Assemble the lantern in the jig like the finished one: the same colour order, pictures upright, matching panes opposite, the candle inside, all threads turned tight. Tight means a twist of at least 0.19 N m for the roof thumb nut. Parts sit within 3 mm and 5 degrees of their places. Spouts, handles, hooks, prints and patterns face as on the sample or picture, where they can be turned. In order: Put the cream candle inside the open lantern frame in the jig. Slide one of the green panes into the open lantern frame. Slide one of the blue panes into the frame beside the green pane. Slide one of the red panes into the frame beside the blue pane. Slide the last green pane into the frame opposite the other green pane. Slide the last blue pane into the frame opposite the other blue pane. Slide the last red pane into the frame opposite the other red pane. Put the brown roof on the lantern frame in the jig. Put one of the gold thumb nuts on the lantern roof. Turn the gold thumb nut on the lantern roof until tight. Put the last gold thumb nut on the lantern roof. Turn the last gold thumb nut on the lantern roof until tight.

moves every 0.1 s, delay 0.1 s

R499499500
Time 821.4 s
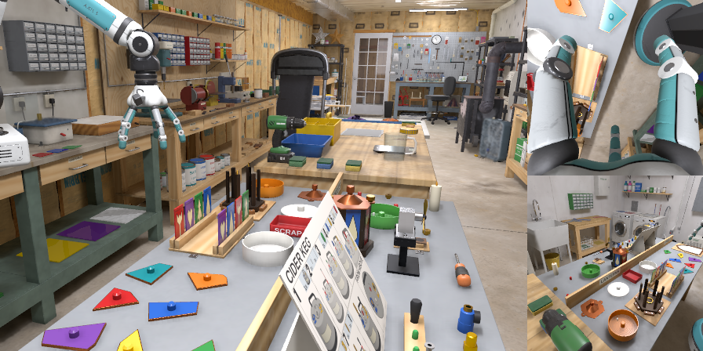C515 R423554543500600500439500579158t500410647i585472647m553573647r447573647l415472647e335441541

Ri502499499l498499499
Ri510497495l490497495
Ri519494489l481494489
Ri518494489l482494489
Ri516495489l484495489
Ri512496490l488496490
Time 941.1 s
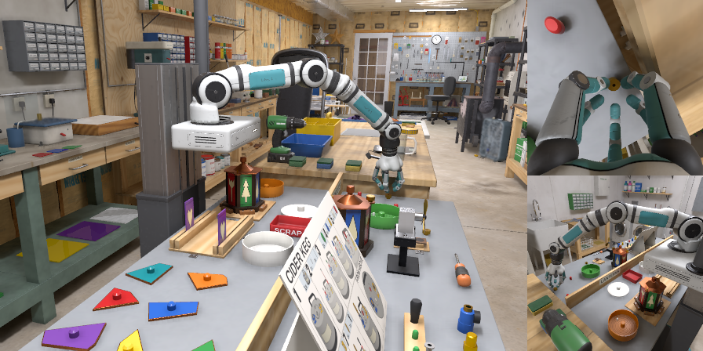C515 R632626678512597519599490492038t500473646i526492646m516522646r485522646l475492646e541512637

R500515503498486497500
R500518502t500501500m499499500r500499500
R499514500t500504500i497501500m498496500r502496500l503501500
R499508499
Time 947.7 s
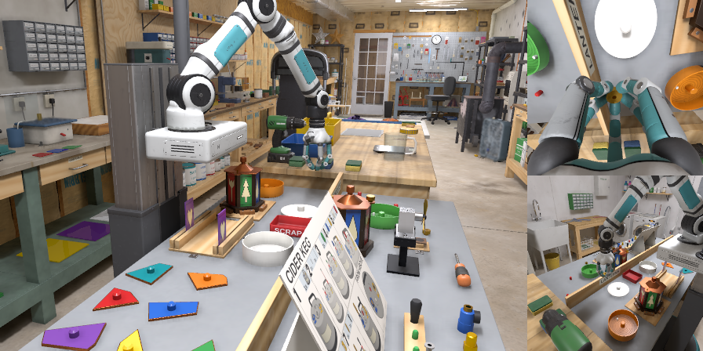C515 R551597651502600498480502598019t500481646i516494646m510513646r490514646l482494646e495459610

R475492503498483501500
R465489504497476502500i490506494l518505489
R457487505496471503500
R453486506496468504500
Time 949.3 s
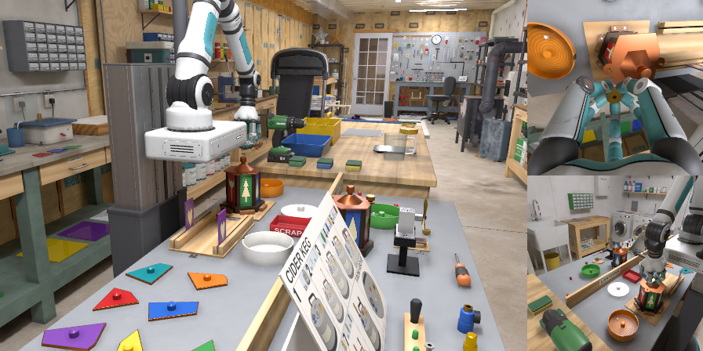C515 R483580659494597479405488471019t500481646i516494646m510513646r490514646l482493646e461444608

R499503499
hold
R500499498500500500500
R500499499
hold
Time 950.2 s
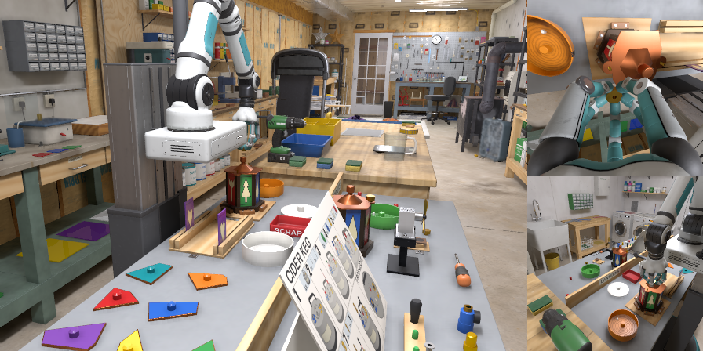C515 R482581659493597478406487470019t500481646i516494646m510513646r490514646l482493646e461444609

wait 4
R504504496502500499500m491483489r506487493
R507509493504500498500
R509513492505500497500
R509515492505500497500
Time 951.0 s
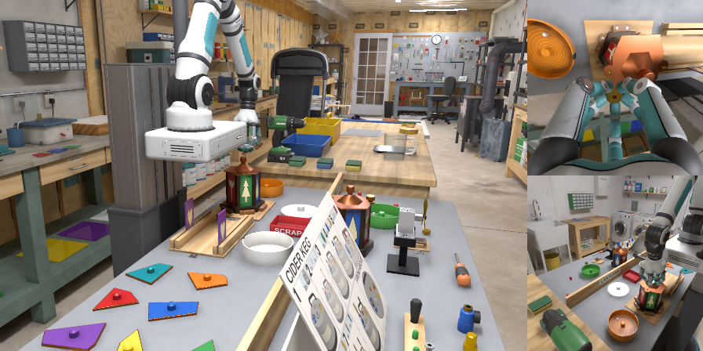C515 R484583658495598481405489470019t500481646i516494646m510512646r490514646l483493646e462444608

R506515494503500498500
R503513497
R501510499
R500508499
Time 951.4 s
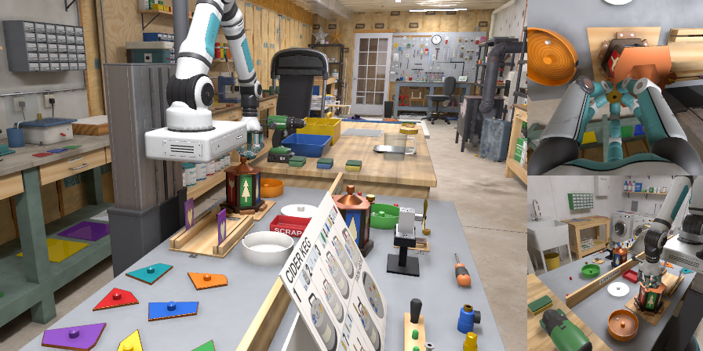C515 R487590656497599486405493469019t500481646i516494646m510512646r490514646l483493646e464445610

R499506499
R499504499
R500503499
hold
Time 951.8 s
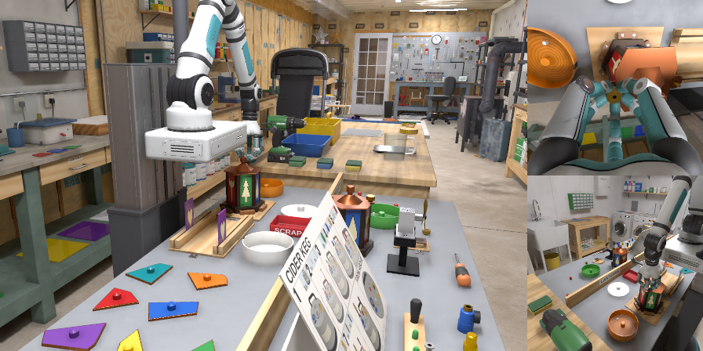C515 R487593656497599486405493469019t500481646i516494646m510512646r490514646l483493646e465447613

R500499499
hold
hold
hold
R500501499502500500500m490483488
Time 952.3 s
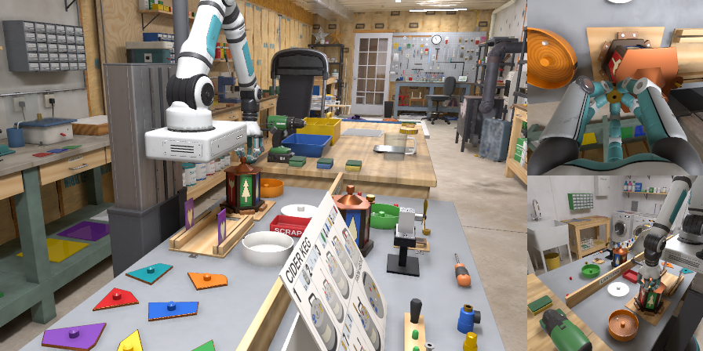C515 R487593656497599486405493469019t500481646i516494646m510512646r490514646l483493646e465447613

R500502499503504500500
R500501498501522498500
R501500499499542495500
R501500499499551494500
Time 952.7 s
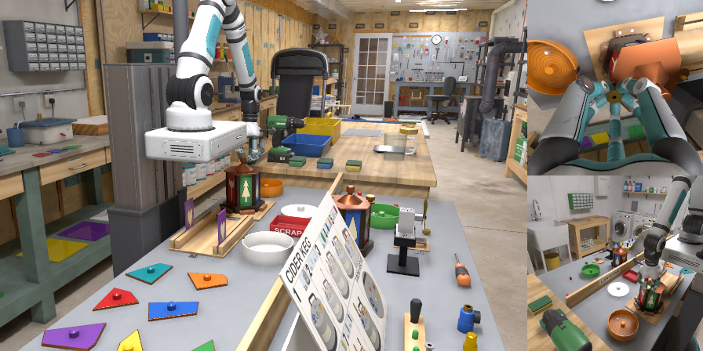C515 R487594656497599488400496491019t500481646i516494646m510512646r490514646l482494646e465447612

R502500499499552494500
R502501499498552494500
R502501498498553494500
R503500498498553493500
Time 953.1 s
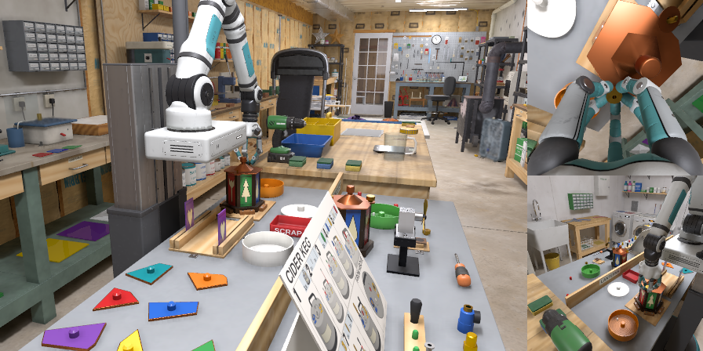C515 R487594657496599489430505571019t500481646i516493646m510512646r490514646l482494646e465447613

R503501498498553493500m489485489r504487493l518504489
R502501498498553494500
R502501497497553494500
R502501497497552494500i490508494m489486490r503488494l519504489
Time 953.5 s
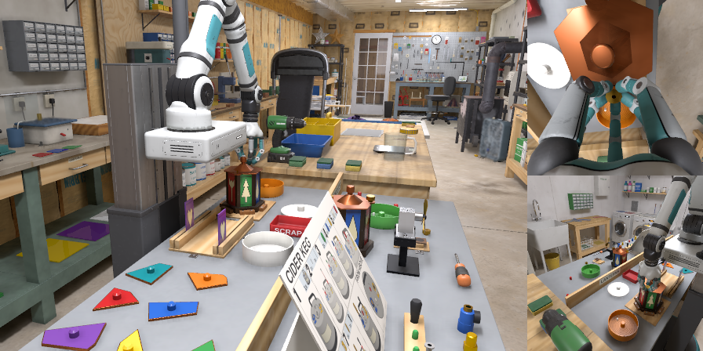C515 R487594657496599489503511599018t500481647i516493646m510511645r490514645l483493646e466447613

R501500497497552493500
R501500496497553493500
R501501496497553494500
R501501496497553494500t501515492i491507495m491486491
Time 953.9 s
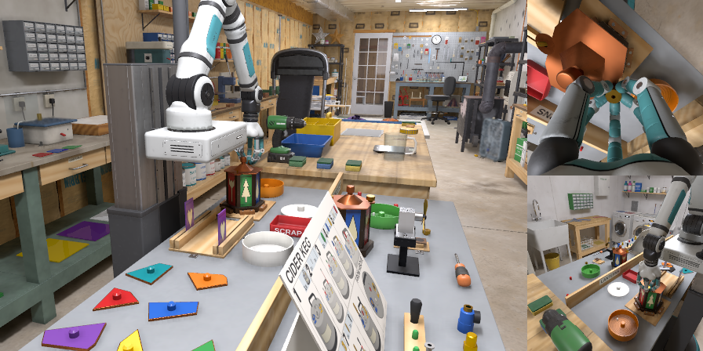C515 R488594657497599489566511574018t500480647i516493646m509511645r490514646l482493646e465447613

R500500496497553494500
R500500496497552494500
R500501496497552494500
R499501497497553494500
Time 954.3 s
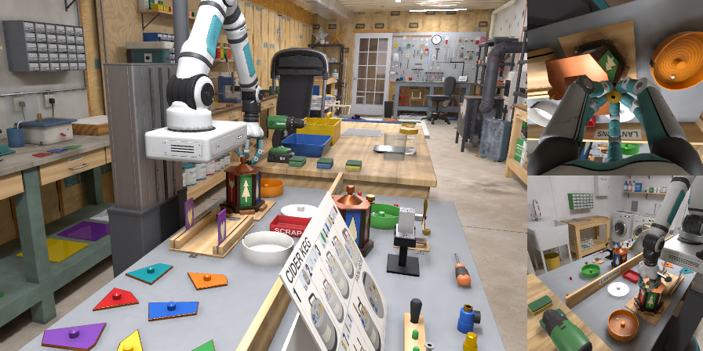C515 R488594657496599489600504505018t500481647i516493646m509512645r489514646l482493647e466447613

R499501497497553494500
R499501497497553494500
R499501497497553494500t500514492i492505496r506487493l520505488
R499501498497553494500
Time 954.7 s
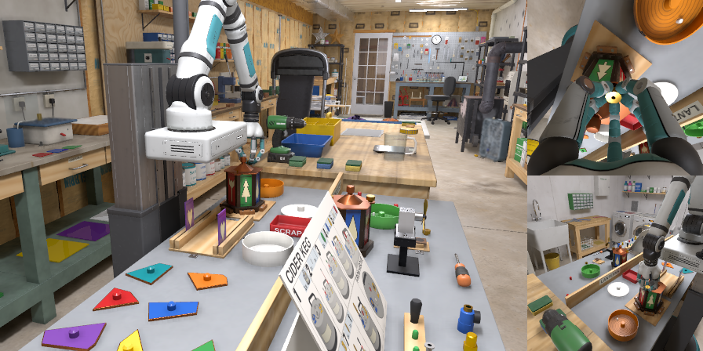C515 R488594657497599489573495432019t500481646i515494646m509512645r488514646l482493647e466447613

R499501498498553494500t500511494i494503497m494488493r505490494l516504491
R499501498498552494500t500503499i498501499m498496498r502496498l505501498
R499501498498549495500t500499500i500499500m500500499r500500499l500499500
R499501499498531497500t500499500i501500500m500500499l499499500
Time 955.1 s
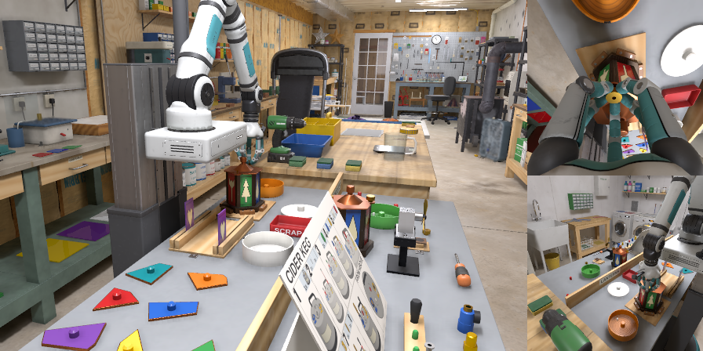C515 R488594656497599489503489401020t500481646i516494646m510514646r489515647l482494647e466447612

R499501499499511499500t500498500i501500500r499500499
Rm500500499l499499500
Rt500496500i503499500m501501500r497501500l497498500
Rt500496500i505499500m502503500r496503500l496498500
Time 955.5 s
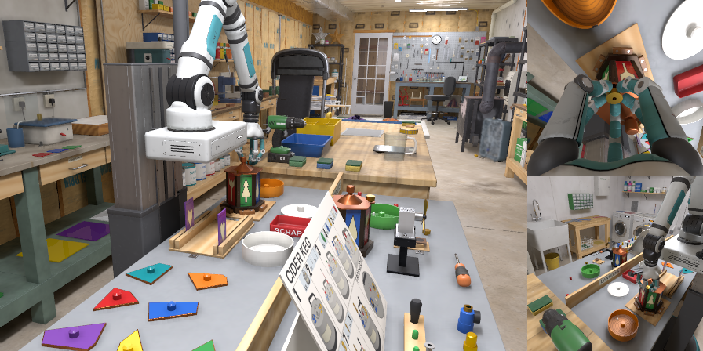C515 R488595656497599488485488402024t500479646i518493646m511515646r487517646l480492647e466447613

Ri505499499m502503500
R500499499500499500500t500499500i502499500r499502500
R500496498500493501500i502500500m502503500r500501500l499501500
R500493498501484502500m502502501
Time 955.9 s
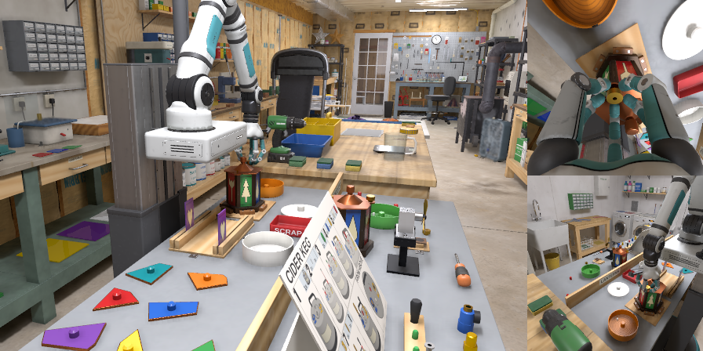C515 R488594656497599488487488402031t500476646i522492646m513518645r485519647l477491647e466447613

R499495499501469504500t500499500i502500501m502502501r500501500
R499498499501456505500
R500499499502450506500r500501500
R500499499502449506500
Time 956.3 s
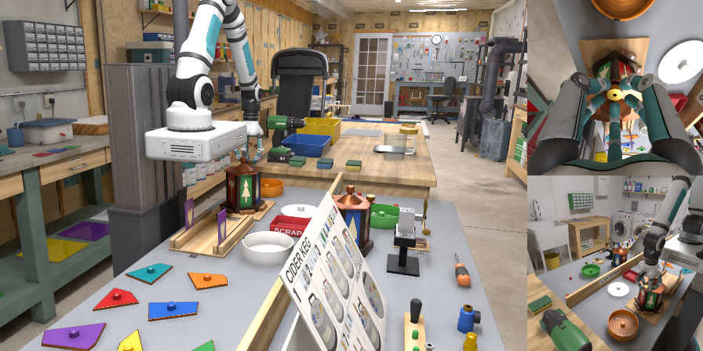C515 R487593656497599488538490408033t500475646i523492646m514520646r485520646l476492647e465446612

R500499499502449506500
R500499499502449506500
R500499499502449506500
R500500499502448506500
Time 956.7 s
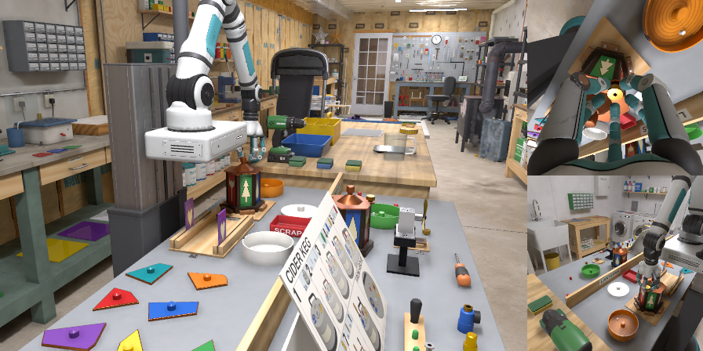C515 R488593656497599488596500471034t500475646i523492647m514520646r485520647l476492647e465446612

R500500499502448506500
R500499499502449506500
R500499499502449506500
R499500499502449506500
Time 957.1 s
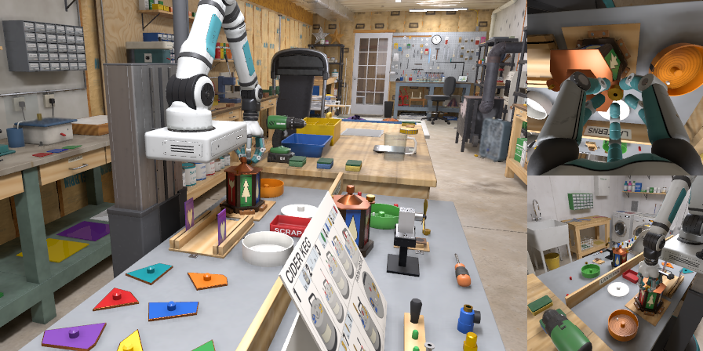C515 R488593656497599488592507538034t500475646i523492647m514520646r485520647l476492647e465446611

R499500499501449506500
R500499499501448506500
R500499499502448506500
R500499499502449506500
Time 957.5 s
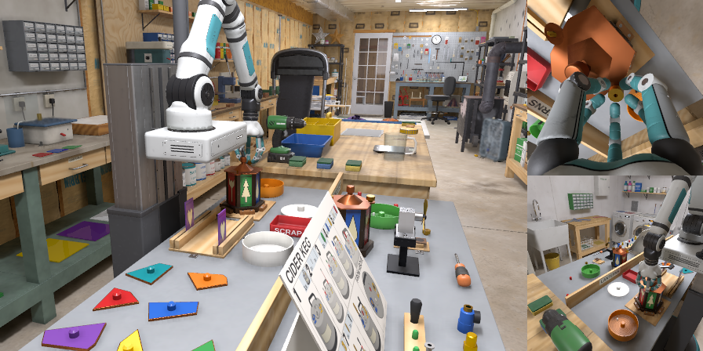C515 R488593656497599488538512592034t500475646i523492647m514520646r485520647l476492647e465446612

R500499499502449506500
R500499499502449506500
R500500499502449506500
R500500499502449506500
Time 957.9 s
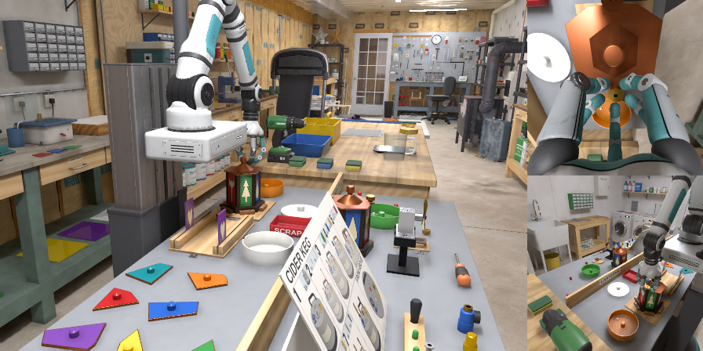C515 R488593656497599488462509592034t500475646i523492647m514520646r485520647l476492647e465446611

R499499499502448506500
R499499499502448506500
R500499499502449506500
R500499499502449506500
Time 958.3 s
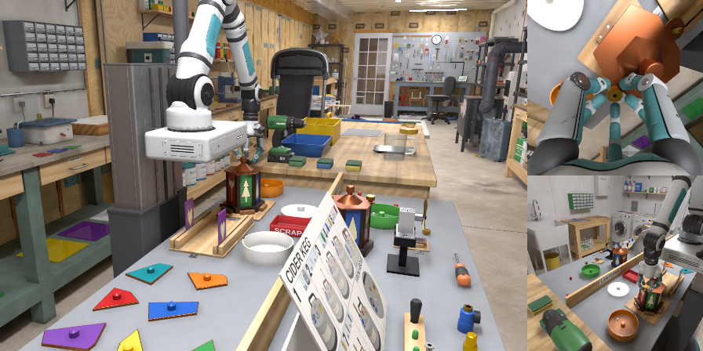C515 R487593656496599488407501538034t500475646i523492647m514520646r485520647l476492647e465446611

R500499499502449506500
R500500499502449506500
R500500499502449506500
R500500499502451505500t500501500i499500500m499499500r501499500l502501500
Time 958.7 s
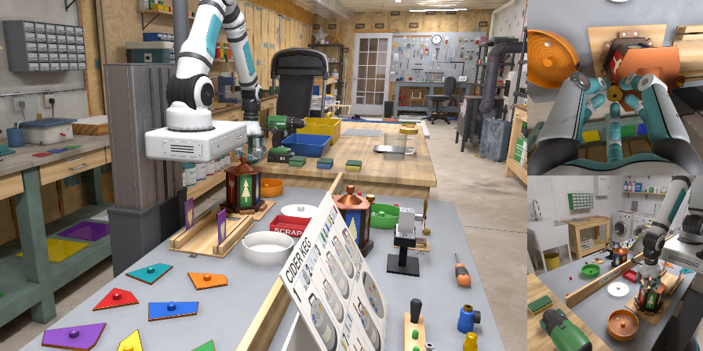C515 R488593656496599488408492462034t500475646i523492647m514520646r485520647l476492647e465446612

R500502498502463504500t500504500i495501500m497497500r503496500l505502500
R499505498501477503500m497496500
R499504499500489501500t500504500i495502500m497496500r503496500l505502499
Rt500504500i495502500m497496500r503496500
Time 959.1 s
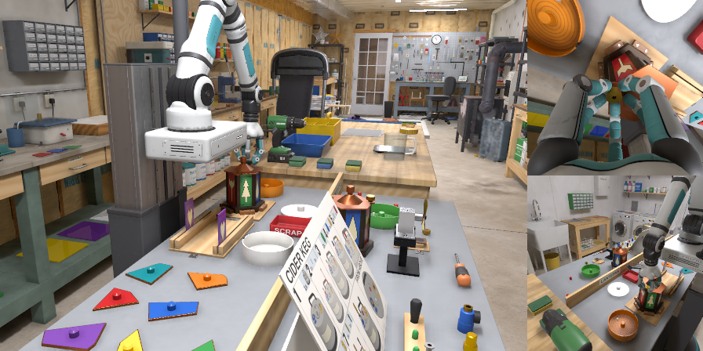C515 R487594656496599488437488424027t500478646i520493647m512517647r487517647l480493647e466447612

Rt500504500i495502500m497496500r503496500l500500499
Rt500499500i495502500m500499500r503496500
Rt500502499i496501498m498497498r502497498l504501498
R500500499t500507496i491503494m494492494r506492494l511504495
R500500499500512499500t500510495i488504492m492490493r507490493l513505494
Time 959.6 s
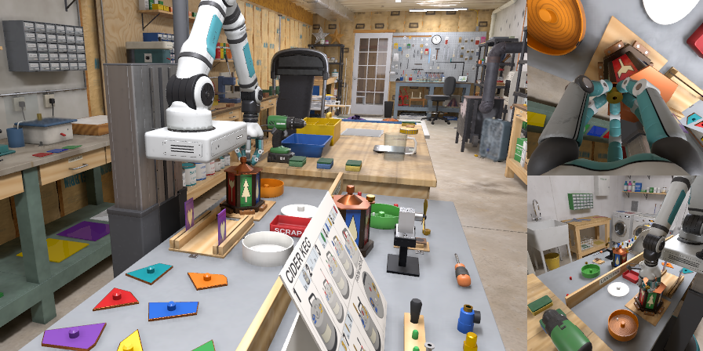C515 R487594656497599488437489423022t500479647i517494647m511515647r489514647l481493646e466447613

R500500499499532496500t500509496m493490494
R500499499499546494500l512503495
R500499499499551494500t500509496i488505493m492489493r507489493l513503494
R500499499498551494500t500510494i485506491m490487491r508486491l515503492
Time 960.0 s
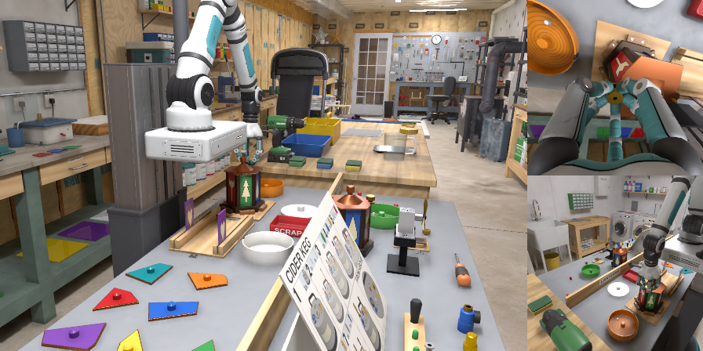C515 R487595656497599488411492455020t500481646i516494646m511514646r490515646l482495646e466447613

R500499499498551494500t500511494i484506490l515504492
R501499498498551494500
R501499498498551494500l515504492
R501499498498552494500l515503492
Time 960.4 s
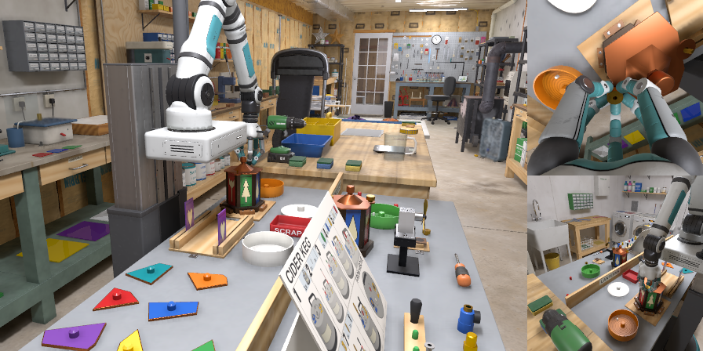C515 R487595657497599489405500530020t500481646i516494646m510514646r491514646l483495646e466447613

R501499498498552494500
R501499498497551494500
R501499498497551494500
R501499498498551494500i484507490r506486492
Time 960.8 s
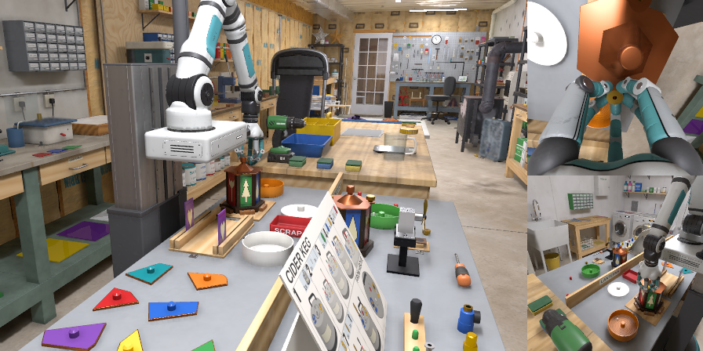C515 R487595657497599489454508588020t500481646i516494646m510514646r491514646l483495646e466447613

R500499497498551494500
R500499497497551494500
R500499497497551494500
R500499497497552494500
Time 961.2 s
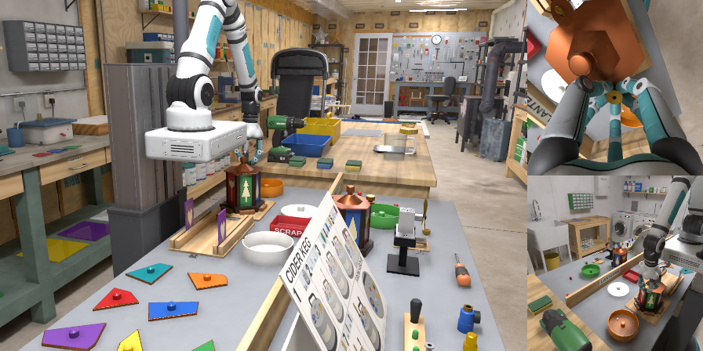C515 R487595657497599489539512591019t500480646i516494646m510514645r491514645l482494646e466447613

R500499497498552495500t500512493m492489493r506487492
R500499497498551495500
R500499497497551494500
R499499497497551494500
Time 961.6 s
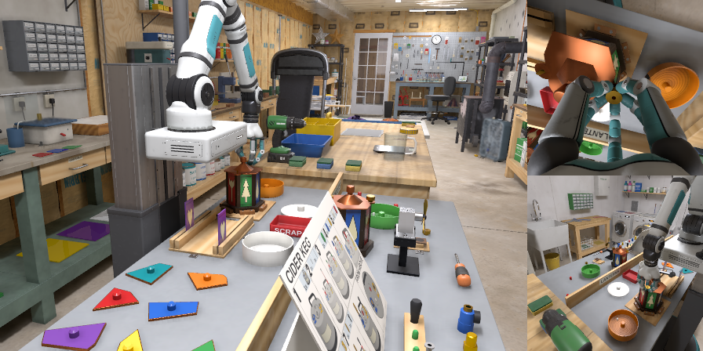C515 R488595657496599489593507537019t500481646i516494646m510514645r490513646l482493646e466447613

R499499497497551494500
R499499497497551495500i485506491l517505490
R499499497498552495500
R499499497498552494500i485505491m494487493l516506490
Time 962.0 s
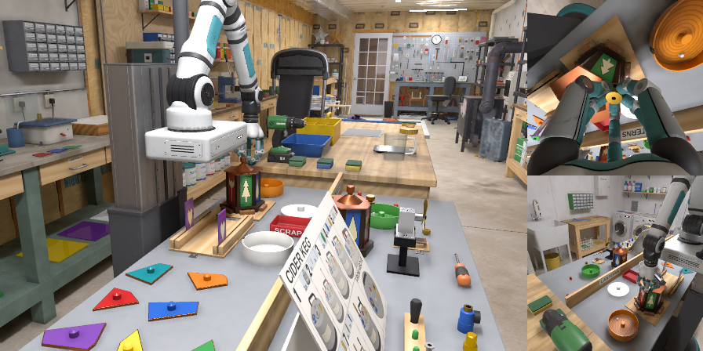C515 R488595657497599489595500470019t500481646i516495646m509514645r489513646l482493647e466447613

R499499497497551494500
R499499498497551495500
R499499498497551495500t500507497i490503495m495492496r506491495l511505494
R499499498498551494500t500501500i497501499m499498499r501498499l503501499
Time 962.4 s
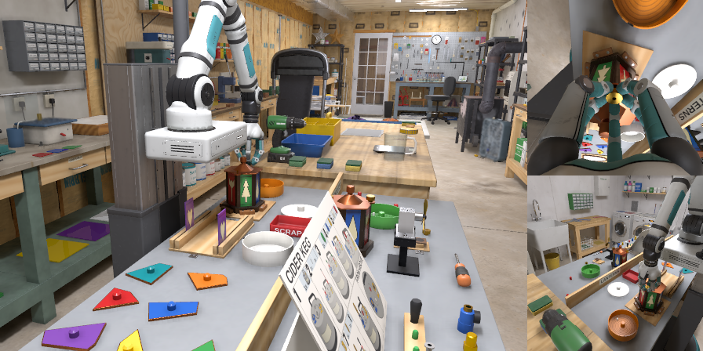C515 R488595657496599489546492412020t500482645i516496646m510514646r489514646l482493646e466447613

R499499498498546494500t500499500i501500500m500500499r499500500l500499500
R499500498498528497500t500499500m500500499l499499500
Rt500499499i500500499m500500499r499500499
R500500499500501500500i500500499m500501499r499501499l499499499
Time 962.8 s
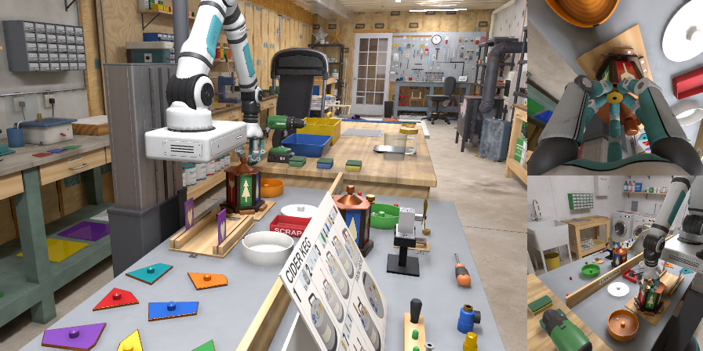C515 R487595656497599488486488402023t500480646i518495646m511516646r488515647l481492647e466447613

Rt500497500i503499500m501503500r498503500l496499500
Rt500496500i503499500m502503500r498503500
R500498499500498500500m501502500l497499500
R500495499500492501500t500499500i503499500m502502500r499503500l498500500
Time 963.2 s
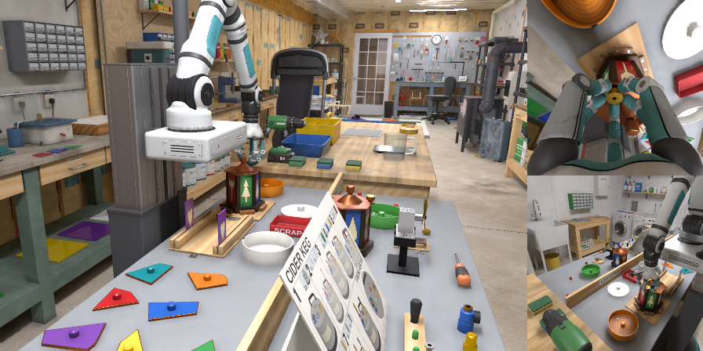C515 R488595656497599488485488402028t500477646i520494646m512518646r486517646l478492646e466447613

R500493499501483502500t500500501m502501501
R500495499502468504500i503499500m502501501l499501500
R500498499502455505500i502499501
R500499500502450506500m501501500
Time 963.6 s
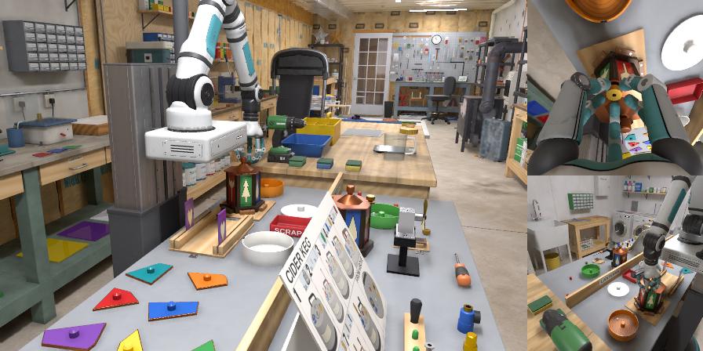C515 R488593656496599489522490403032t500476646i523493646m514519646r485519646l477492646e465446612

R500499499501449506500r500501501
R500499499502448506500t500499500
R499500499502448506500
R500500499502449506500
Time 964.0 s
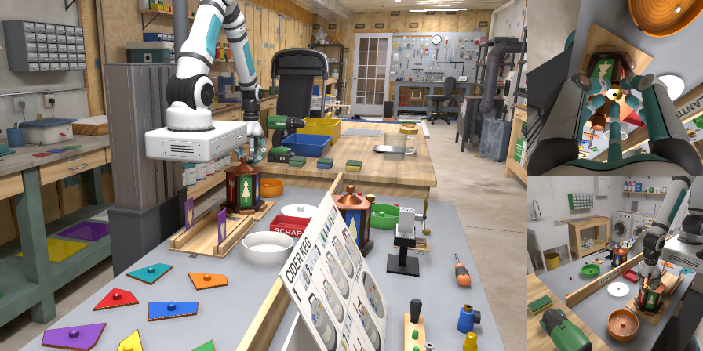C515 R488593656496599488584497446034t500475647i524492647m515520646r485520647l477492646e465446612

R500499499502449506500
R500499499502449506500
R500499499502449506500
R500499499502448506500
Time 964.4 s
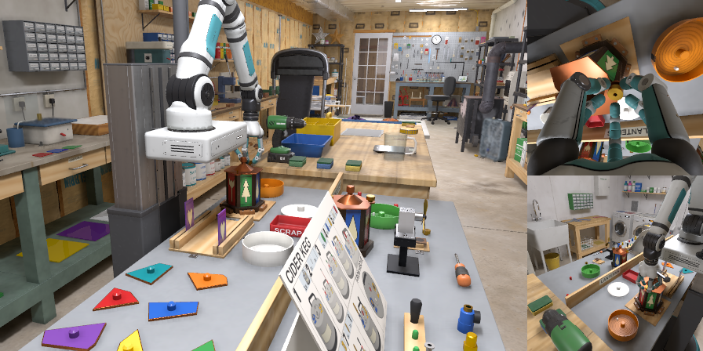C515 R488593656497599488598506521034t500475647i524492647m515520646r485520647l477492646e465446612

R500499499502448506500
R499500499501449506500
R499500499501449506500
R500499499502449506500
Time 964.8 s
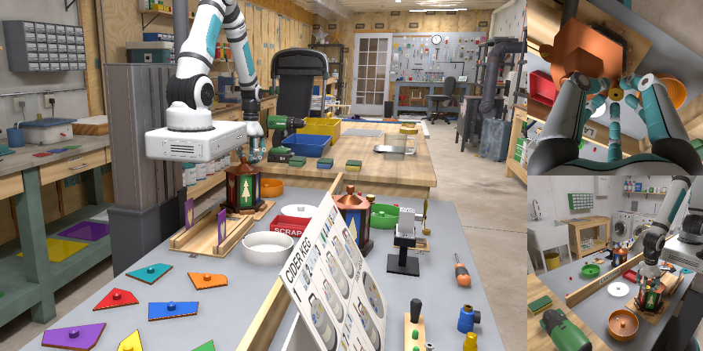C515 R488593656497599488562511578034t500475647i524492647m515520646r485520647l477492646e465446612

R500499499502449506500
R500499499502449506500
R500499499502448506500
R500499499502448506500
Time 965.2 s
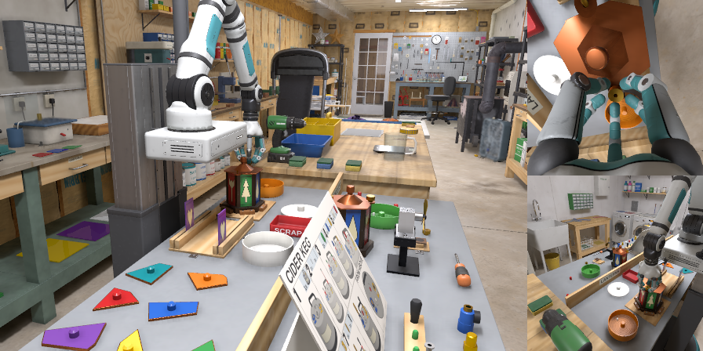C515 R488593656497599488488511599034t500475647i524492647m515520646r485520647l477492646e465446612

R500500499502449506500
R500500499502449506500
R499499499502449506500
R499499499502449506500
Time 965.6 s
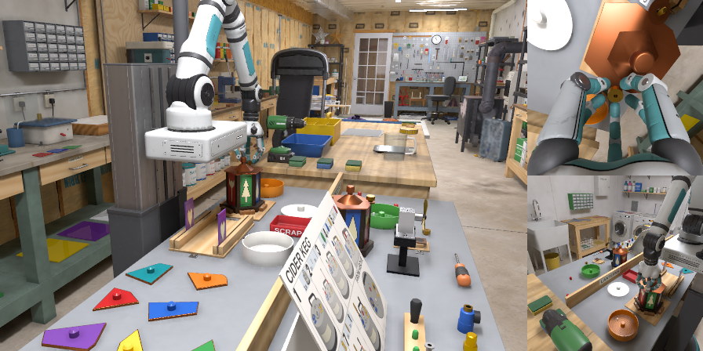C515 R488593656497599488416503554034t500475647i524492647m515520646r485520647l477492646e465446612

R500499499502449506500
R500499499502448506500
R500500499502448506500
R500500499502449506500
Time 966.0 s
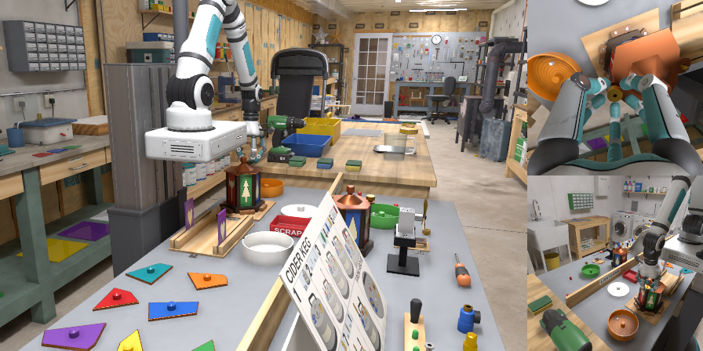C515 R488593656496599488401495488034t500475647i524492647m515520646r485520647l477492646e465446612

R500500499502452505500t500502500i498501500m499499500r502498500l501501500
R500503499502465504500t500505500i495502500m498497500r504495500l504501500
R499505498501479503500
R500503499500490501500t500505500i494502499m498497500r504495499l504501500
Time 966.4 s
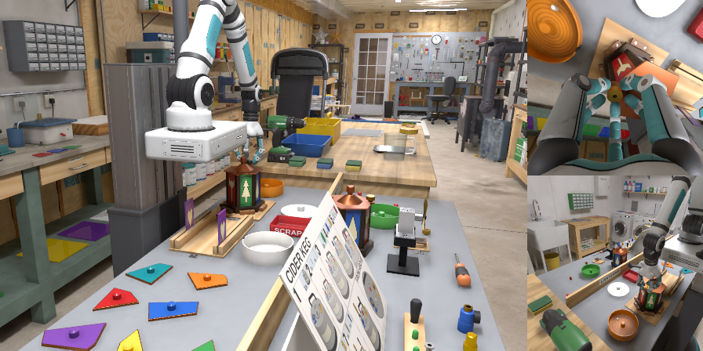C515 R488594656496599488433489427029t500478647i521493647m514519646r487518647l478493646e466447613

Rt500505500i494501499m497496500r504495499l504502500
Rt500505500i495501500r501499499l499500500
Rt500500499i500499500m497496500l499500500
R500500498500505499500t500499499i500500499m497496500
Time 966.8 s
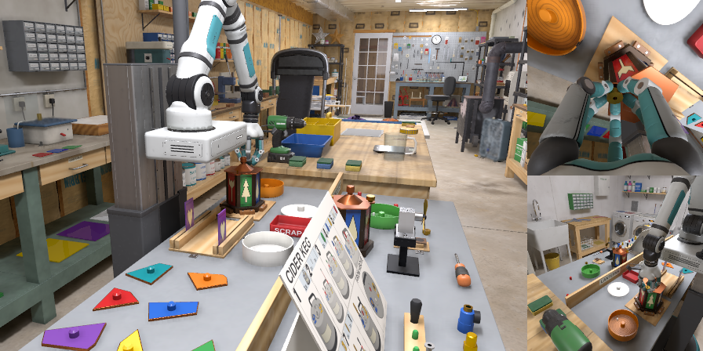C515 R488595656497599488437489423022t500481647i518495647m511516647r489516648l480494647e466447613

R499500499500524497500t500505498i495501497m498497498r504494497l505501498
R499500499499542495500t500510496i488504494m495493495r507489494l512503495
R500500499498550495500t500514494i483506491m491489491r510485491l517505491
R500499499498551494500t500514493i483505490m489488490r510484490l517505491
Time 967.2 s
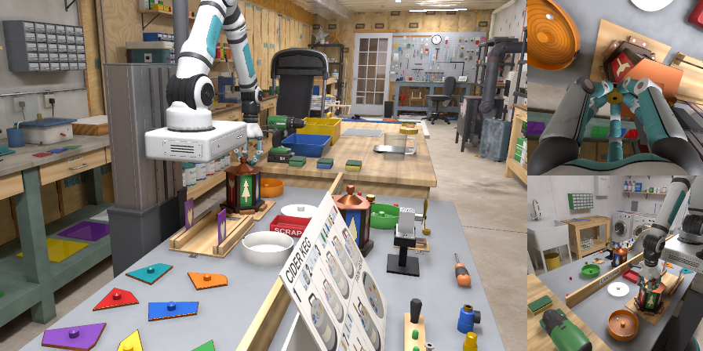C515 R488595656497599489415491448020t500482647i517495646m511514647r490515647l481494646e466447613

R500499499498551494500
R500499499498551494500
R500499499498552494500i483504490m489489491
R500499499498552494500
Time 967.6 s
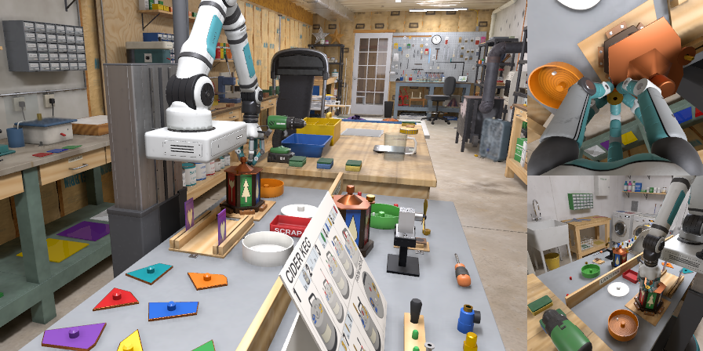C515 R487595656496599488403499523019t500483647i516495646m511513646r490515646l482495646e466447613

R500499499498551494500
R501499499498551494500
R501499499498551494500m488490492r509485492l515504492
R501499498497551494500
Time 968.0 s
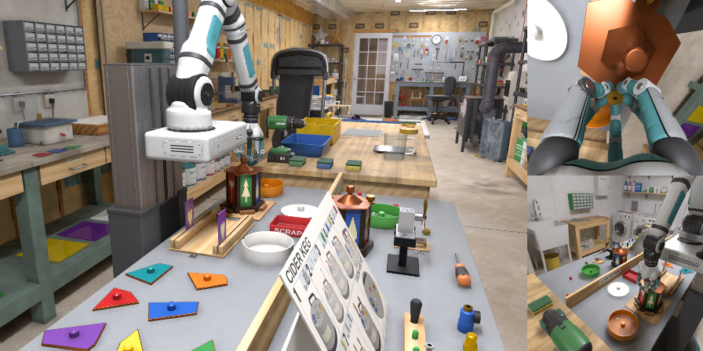C515 R487595657496599489447507585019t500482647i516495646m511513645r491515646l482494646e466447613

R501499498497551494500
R501499498497551494500
R501499498497551494500
R501499498498552494500m488492492r508485491l516504491
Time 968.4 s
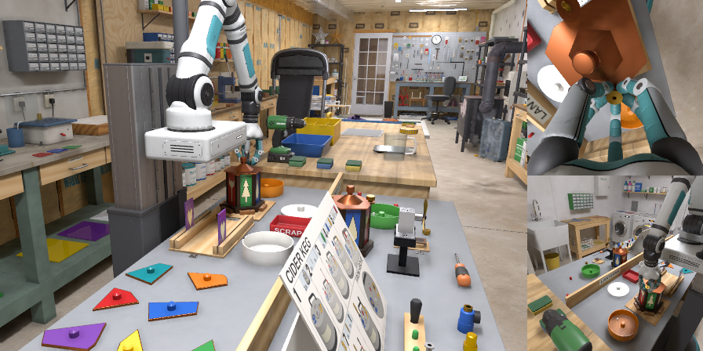C515 R487595657496599489522512597019t500482647i516495646m511512645r491515646l482494646e466447613

R501499497498552494500
R501499497497551494500
R500500497497551494500
R500499497497551494500
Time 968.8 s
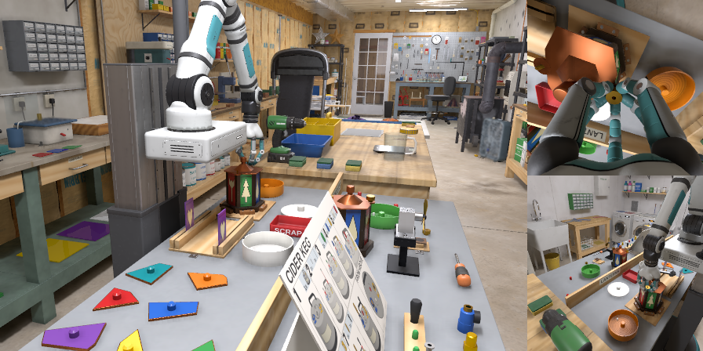C515 R487595657497599489585509552019t500482647i516495646m511512645r490514647l482493646e466447613

R500499497498551495500m489492494r509486491
R500500497498551495500
R500499497497551494500
R500499497497551494500
